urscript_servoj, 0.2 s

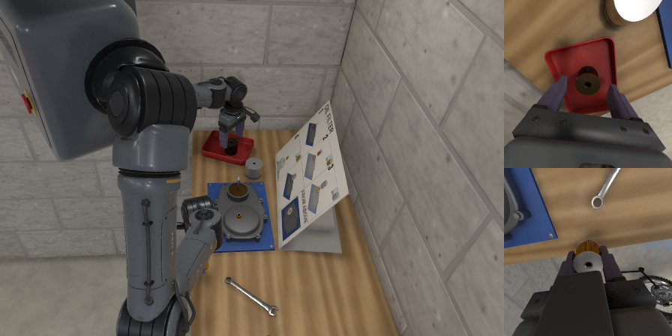R joints -25 30 -34 114 -30 -74 103, 162 -156 910, 0 0 -100, -51 -86 0, 46. L joints 17 -2 -3 64 5 -82 103, 524 219 918, 0 0 -100, -97 -25 0, 75. Torso joints 759. Base. Camera -156 -711 1879, 47 55 -69, 80 -59 7
servoj([-0.4413, 0.5244, -0.5861, 1.9877, -0.5294, -1.2862, 1.8051]) # right
rq_move(129) # right
servoj([0.3040, -0.0277, -0.0541, 1.1255, 0.0807, -1.4296, 1.8003]) # left
rq_move(52) # left
set_torso([0.759])
set_base([0.000, 0.000, 0.0000])

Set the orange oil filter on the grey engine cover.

servoj([-0.4779, 0.3526, -0.4306, 2.0423, -0.6677, -1.4288, 1.7447]) # right
rq_move(133) # right
servoj([0.2842, -0.0204, -0.0679, 1.2630, 0.0976, -1.5491, 1.7923]) # left
rq_move(40) # left
set_base([0.000, 0.000, 0.0001])
